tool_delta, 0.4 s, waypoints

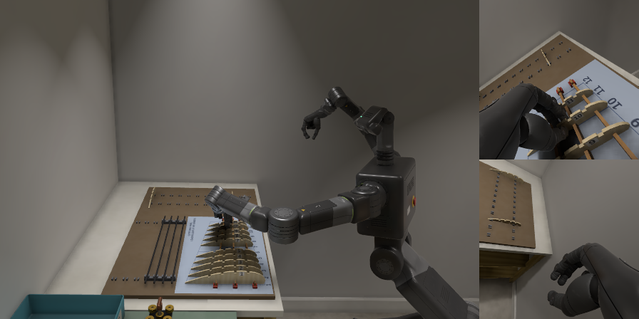R 349 487 1907, 0 100 0, -86 0 51, 14, tips 15 32 125, 23 62 125, 7 61 125, -10 40 66, -22 40 59. L -19 778 1545, 13 98 14, -1 14 -99, 0, tips 14 -40 124, 24 -54 125, 6 -53 126, -10 -43 56, -22 -42 50. Base. Camera 820, 1 31 95, 100 -4 0

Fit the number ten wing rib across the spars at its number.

R500501500500500500501t500500499i500500500m500501500r500500499l500500500 L500501506499501500500t501481493i498508496m500510494r500500500l501501500 B500500500
